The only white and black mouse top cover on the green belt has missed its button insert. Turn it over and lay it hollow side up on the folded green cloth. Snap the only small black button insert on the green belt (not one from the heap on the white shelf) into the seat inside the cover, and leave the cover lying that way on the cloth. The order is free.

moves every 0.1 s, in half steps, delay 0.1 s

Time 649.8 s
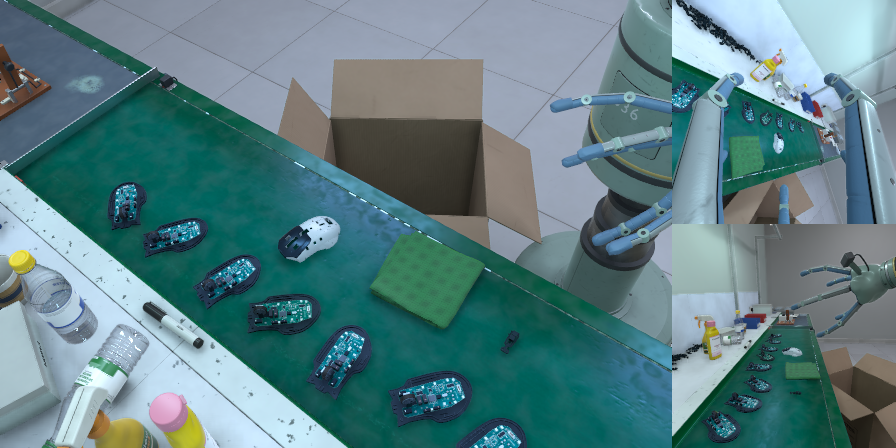C551 R573640376406534493491496599182t500400692i595469692m559581692r441581692l405469692e652562382

hold
R499500496
R499506489495500496500
R497516474491498489500
R494526457486496484500e469488500
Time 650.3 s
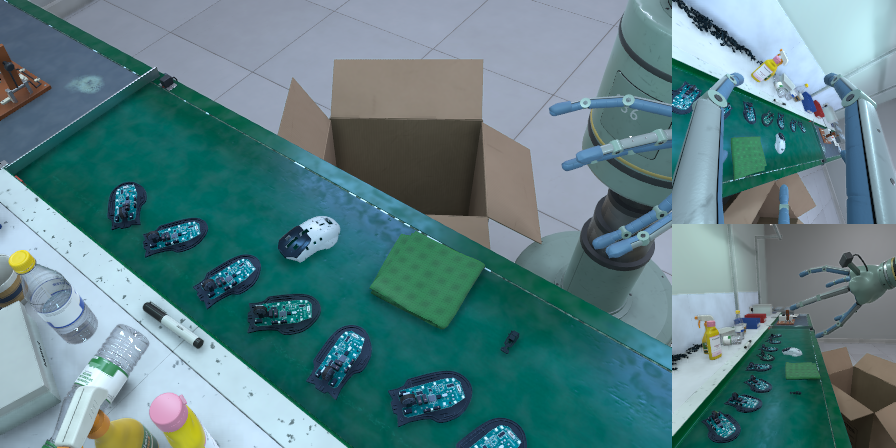C551 R573641375407536492491498600182t500400692i595469692m559581692r441581692l405469692e651562382

R488532440481494478500e452482501
R485532427477492473500e447478504
R485528415472488467500e443474509
R485522406470486465500e434470514
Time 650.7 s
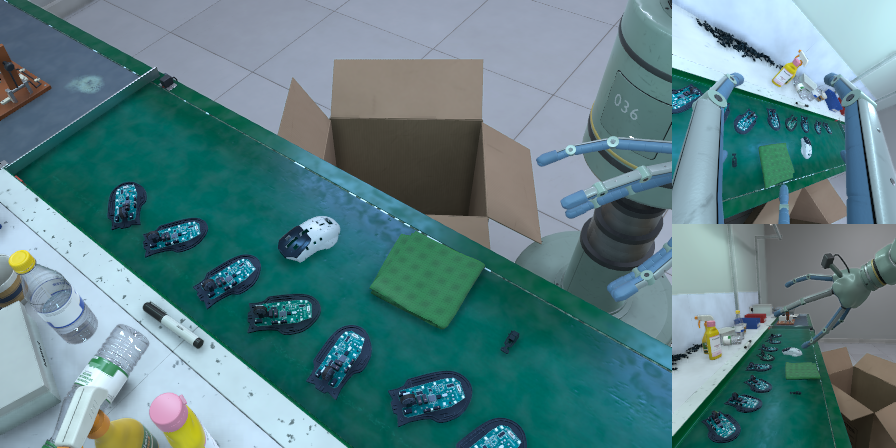C551 R571649360415549482488514598182t500400692i595469692m559581692r441581692l405469692e643559381

R482514403471484463500e426468519
R478502409473482463500
R473490420476480466500
R468482437480478469500e416464541
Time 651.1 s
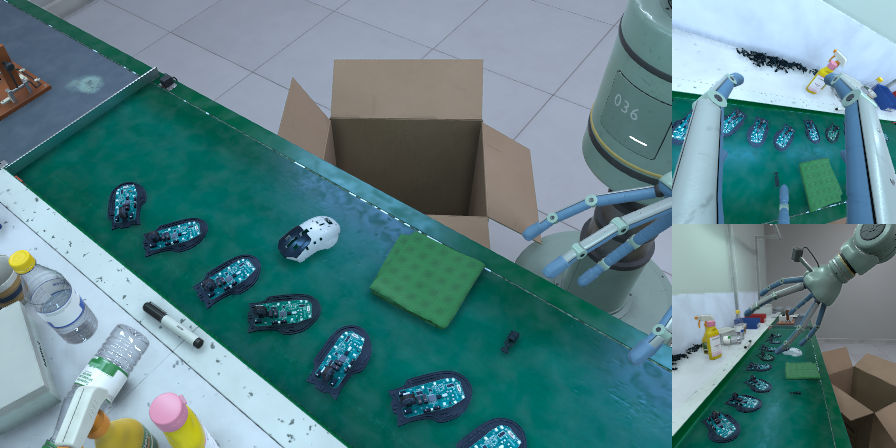C551 R568651339431563463484537592182t500400692i595469692m559581692r441581692l405469692e629553384

R464478459487478471500e419464544
R461476483494480476500e422464549
R457476505500482479500e427466552
R454480524505484483500e433470552
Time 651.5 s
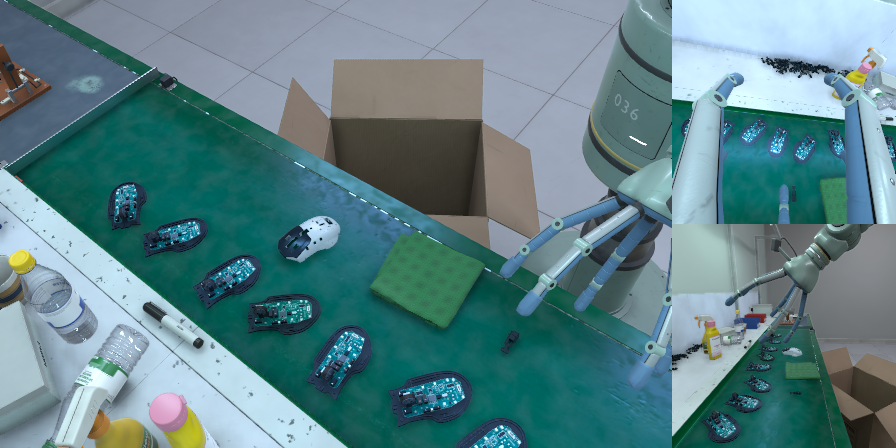C551 R561647331450570450480547586182t500400692i595469692m559581692r441581692l405469692e614546391

R453488543508488486500e442474550
R456492554512492489500
R458492559515496492500
R462492554514498496500
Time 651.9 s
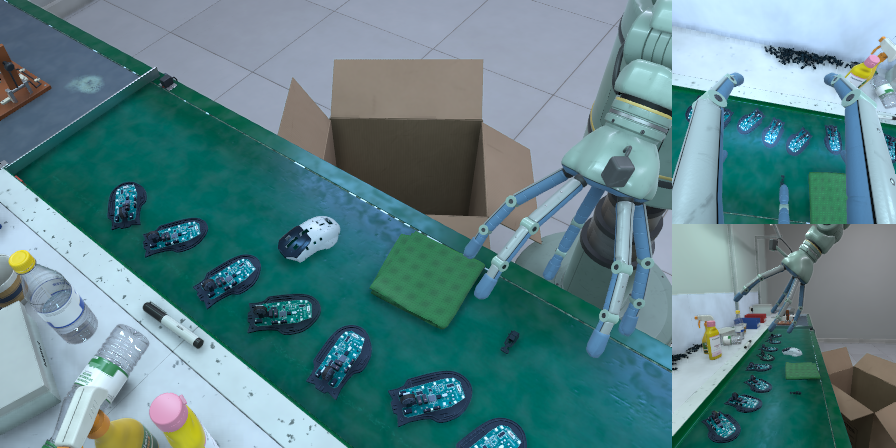C551 R552645340460578452478543587182t500400692i595469692m559581692r441581692l405469692e602541401

R471496544511498497500
R481498532509498498500
R491500518504500499500
R496500505
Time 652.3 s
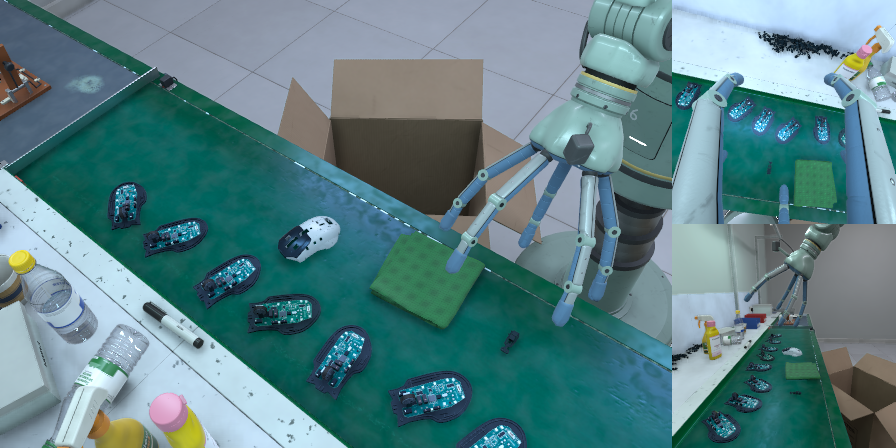C551 R547644349462582457477537590182t500400692i595469692m559581692r441581692l405469692e598538406

hold
hold
hold
R500502500
R500508500e498508499
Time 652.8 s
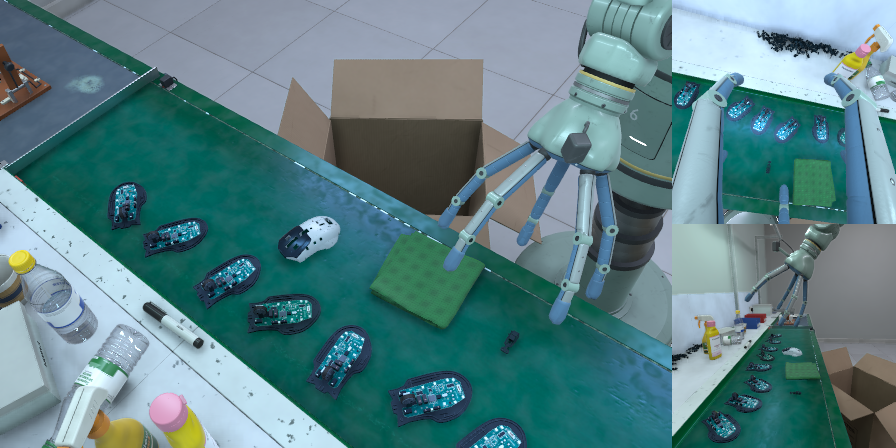C551 R547645349462582457478537590182t500400692i595469692m559581692r441581692l405469692e598538406

R500520500e500520500
R500530500e500530500
R500540500e500538500
R500548500e496544499
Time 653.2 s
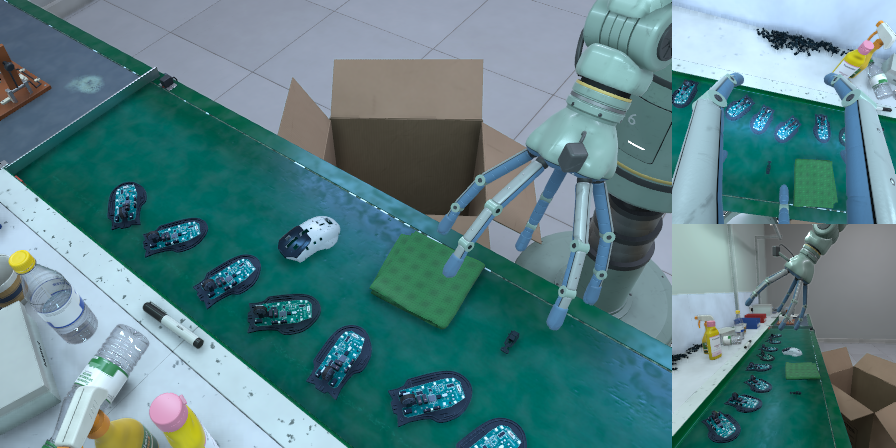C551 R547649349462582457478537590182t500400692i595469692m559581692r441581692l405469692e597542406

R500550500e497546497
R500544500e498542499
R500536500e502538501
R500536500e502538501
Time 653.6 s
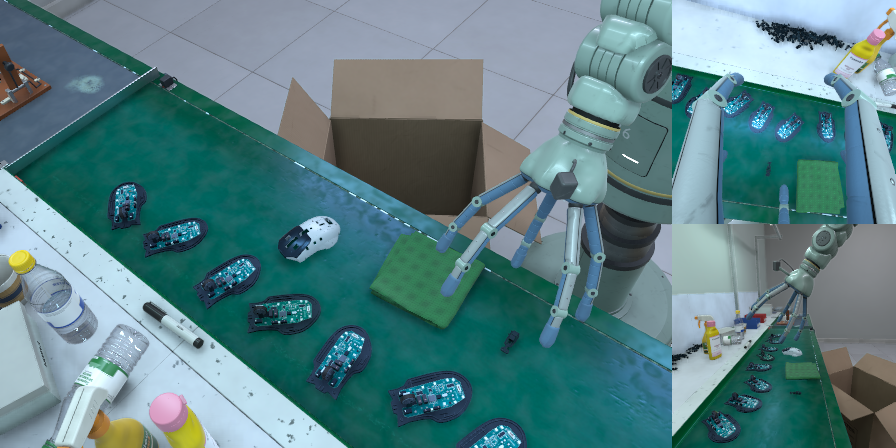C551 R547659349462582457478537590182t500400692i595469692m559581692r441581692l405469692e597551406

R500540500e500540500
R500542500e500540500
R500538500e500540500
R500540500e500540500
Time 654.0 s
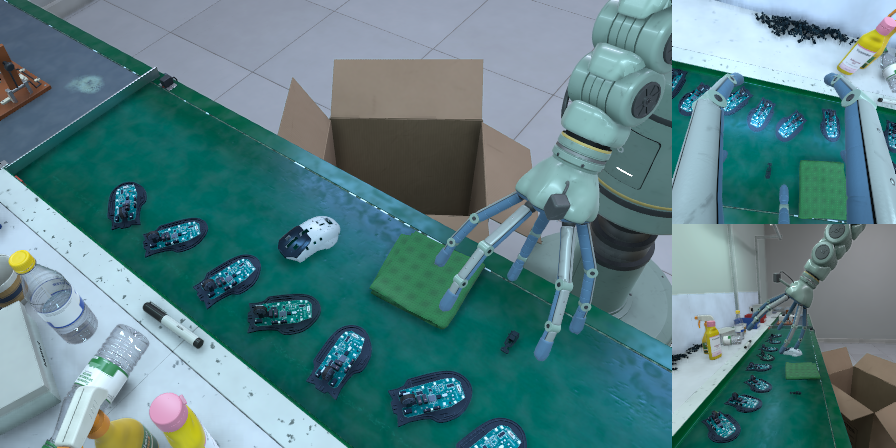C551 R547668349462582457478537590182t500400692i595469692m559581692r441581692l405469692e597562406

R500540500e500540500
R500540500e500540500
R500540500e500540500
R500538500e500540500
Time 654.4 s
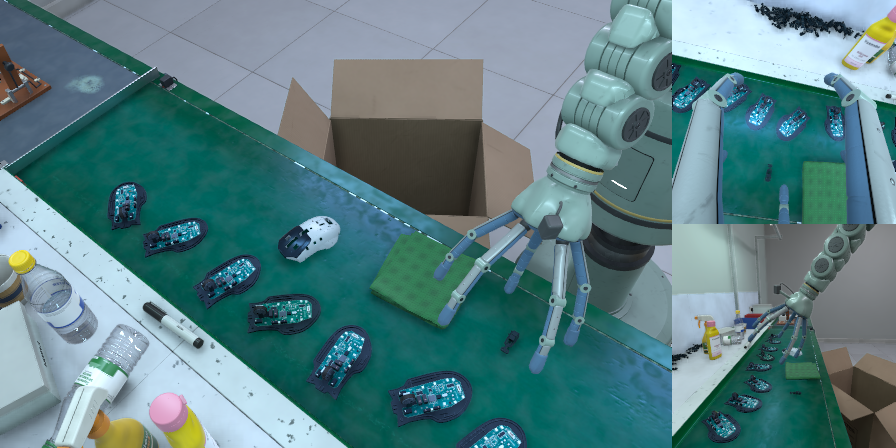C551 R547675349462582457478537590182t500400692i595469692m559581692r441581692l405469692e597568406

R500540500e502540501
R500540500e502540501
R500542500e500542500
R500540500e500542500
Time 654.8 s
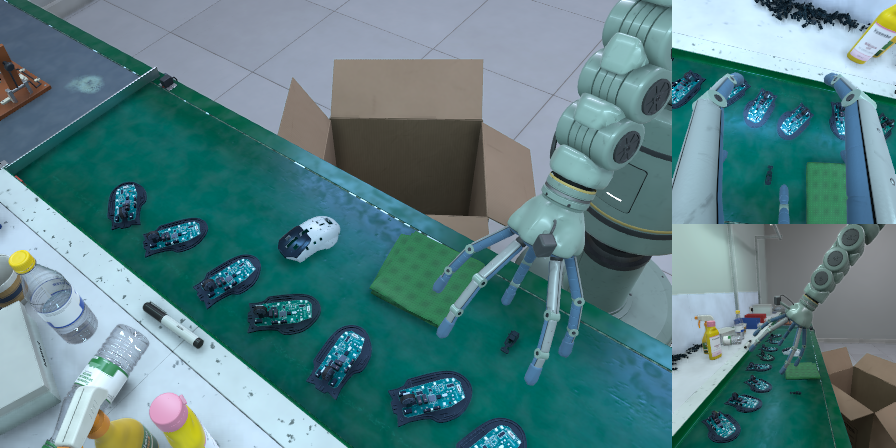C551 R547684349462582457478537590182t500400692i595469692m559581692r441581692l405469692e597577406

R500542500e500542500
R500542500e500542500
R500540500e502540501
R500532500e503536503
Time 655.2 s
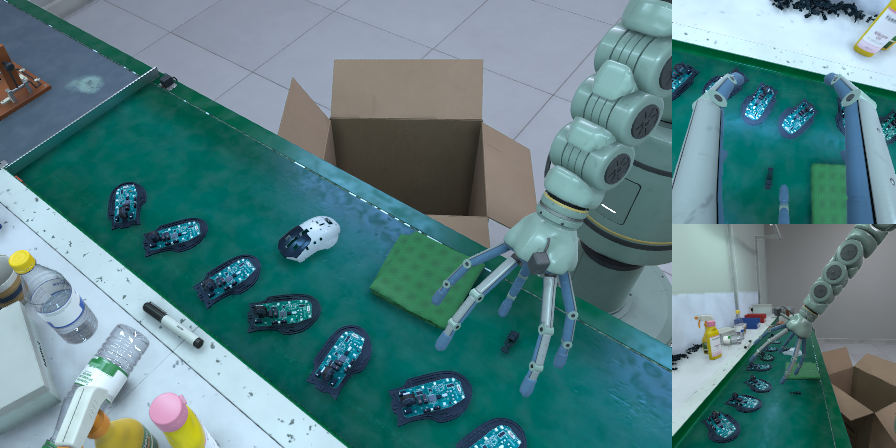C551 R547693349462582457478537590182t500400692i595469692m559581692r441581692l405469692e597586406

R500522500e505526504
hold
hold
hold
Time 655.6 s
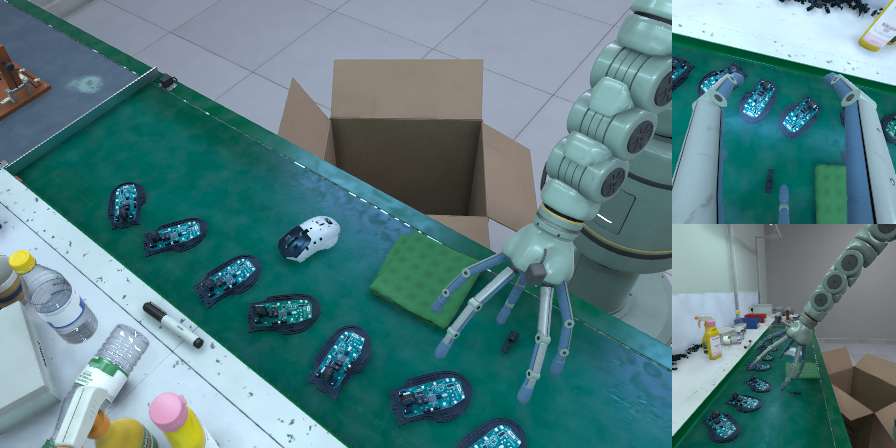C551 R547698349462582457478537590182t500400692i595469692m559581692r441581692l405469692e598591407

hold
hold
hold
R502516499
R506530500
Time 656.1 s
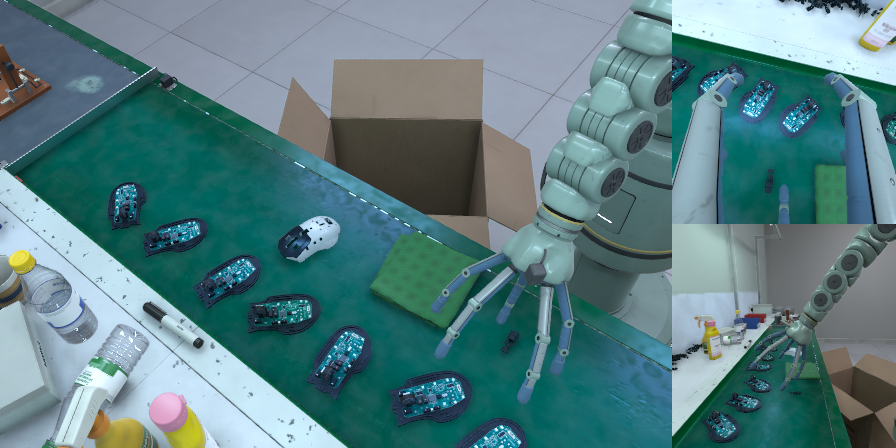C551 R547698349462582457478537590182t500400692i595469692m559581692r441581692l405469692e598591406

R508538500
R508538500
R505532497
R503524497
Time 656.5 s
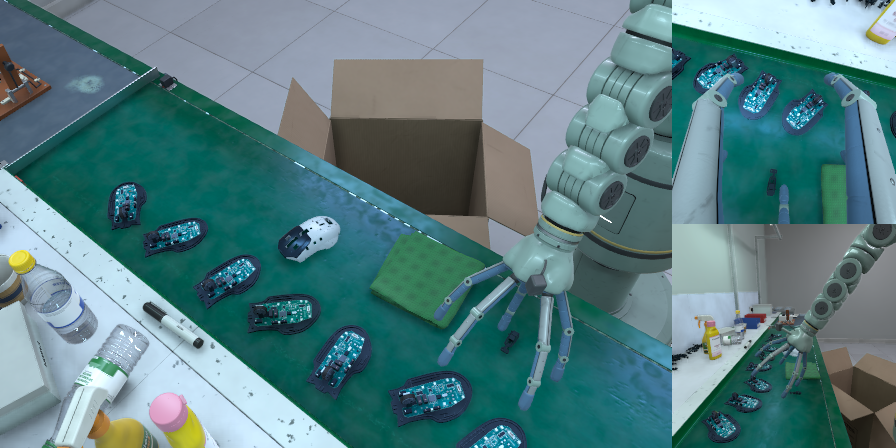C551 R548705349462582457478537590182t500400692i595469692m559581692r441581692l405469692e595595405

R502518499
R502514501
R500508500
hold
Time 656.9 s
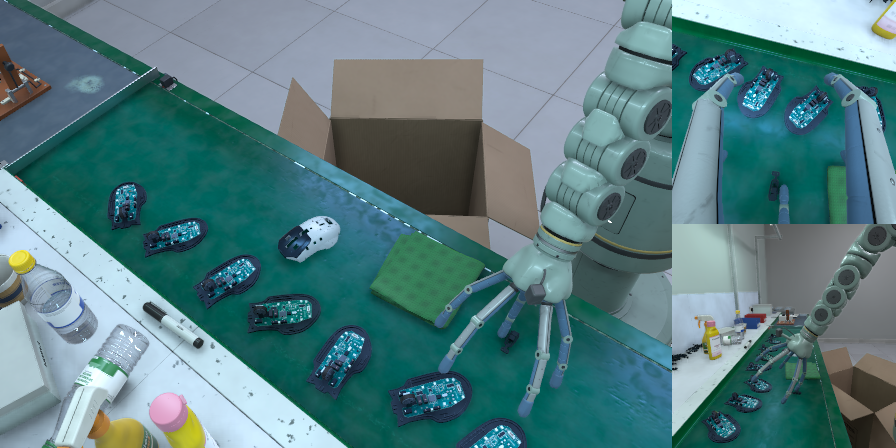C551 R548709349462582457478537590182t500400692i595469692m559581692r441581692l405469692e594598403

hold
hold
R500504500
R500506500
hold
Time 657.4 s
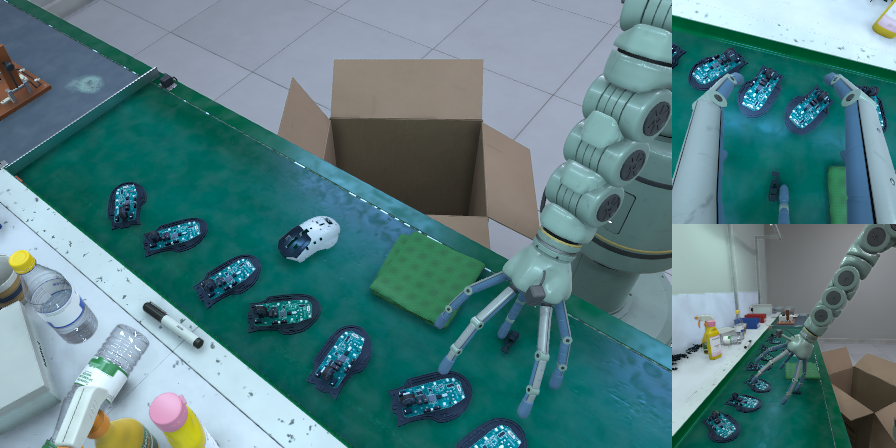C551 R548709349462582457478537590182t500400692i595469692m559581692r441581692l405469692e594599403

hold
R500504500
hold
Rr499502499
R500502500
R502498499
R505496497r498503499
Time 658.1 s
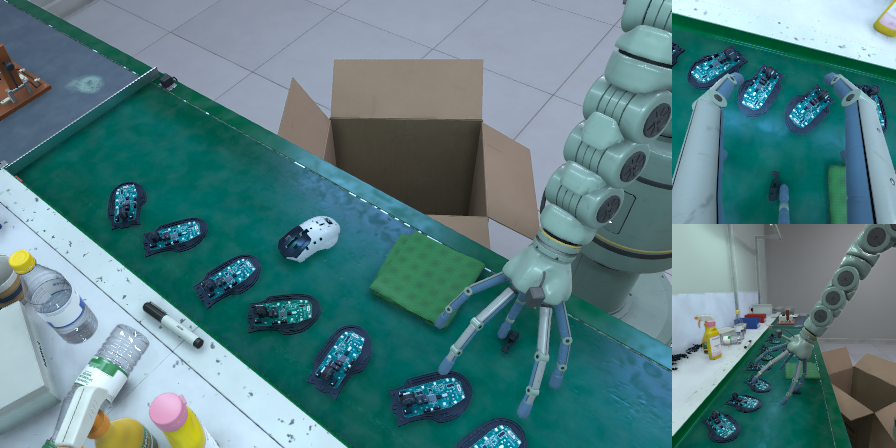C551 R549710349462582458478536590182t500400691i595469692m559581692r442580692l405469692e594599403

R507498496r499502500
R507500496r500500501
R506500493
R506498493r501498500
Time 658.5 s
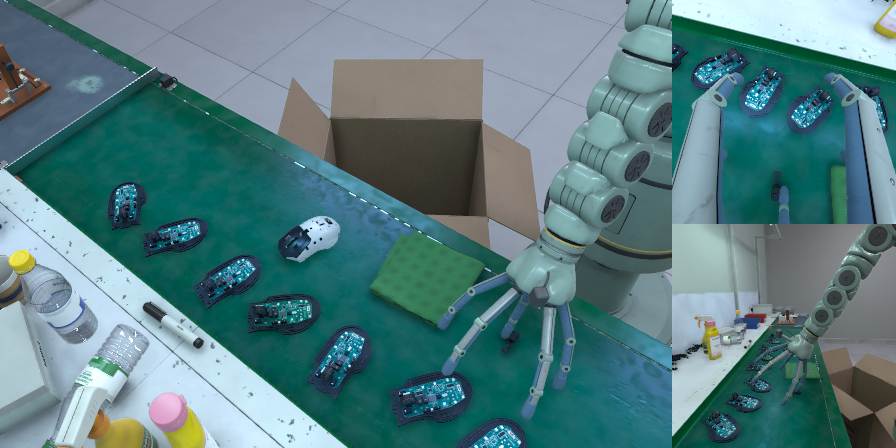C551 R550709348462582457478537590182t500400691i595469692m559581692r440582691l405469692e595599402

R508496494
R508494494
R508492492
R510492493
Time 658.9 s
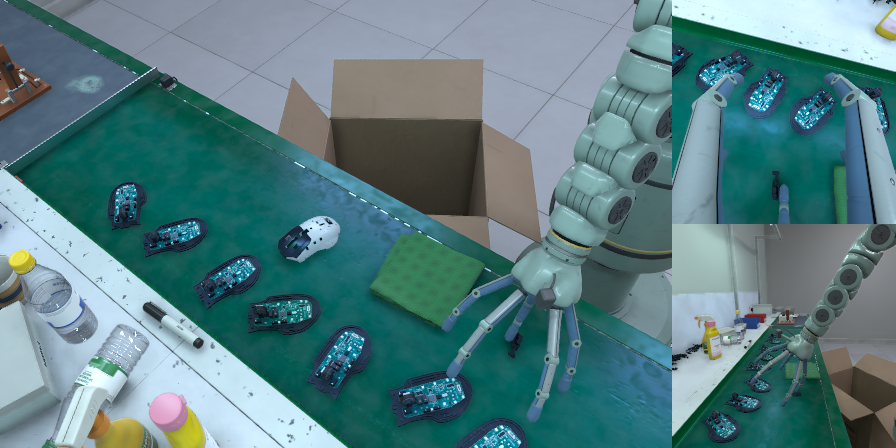C551 R551708347462582457478537590182t500400691i595469692m559581692r442580691l405469692e597598401

R510494493
R508496494
R508498494
R508498494
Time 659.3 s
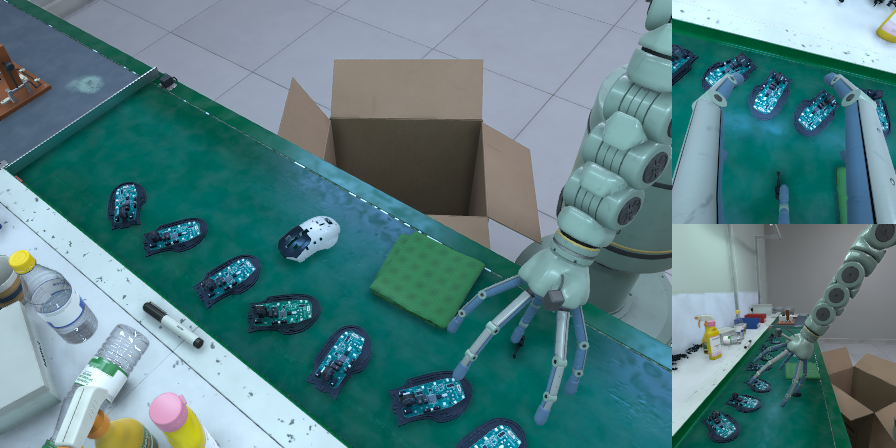C551 R553707345462582457478537590182t500400691i595469692m559581692r441581691l405469692e600597400

R508498494
R508498494
R508498494
R505492495
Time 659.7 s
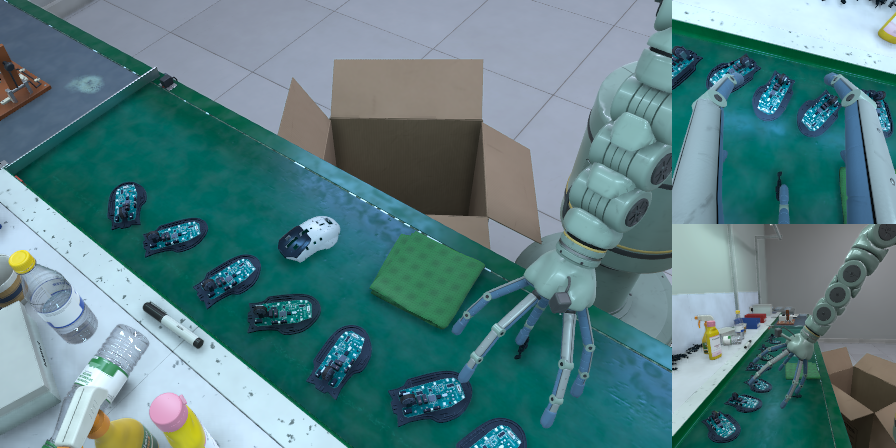C551 R555706344462582457478537590182t500400691i595469692m559581692r441581691l405469692e602597399

R503480497
R498468499
R493454504
R492458506
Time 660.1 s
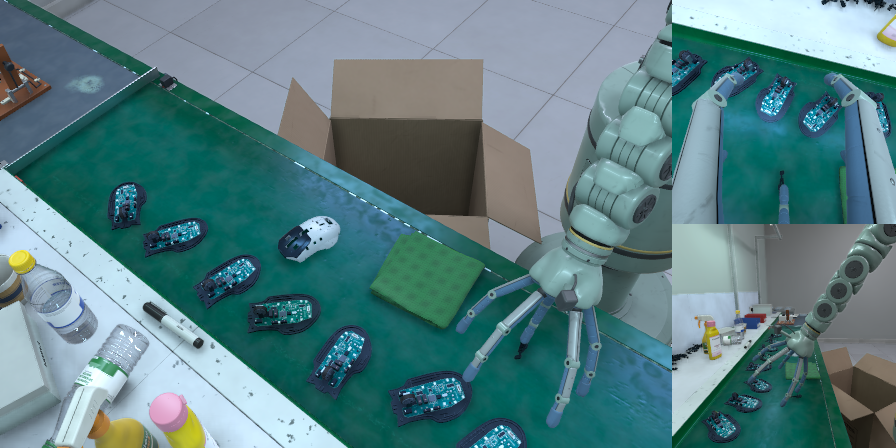C551 R556703344462582457478537590182t500400691i595469692m559581692r441581691l405469692e604594399

R497478503
R498496499
hold
hold
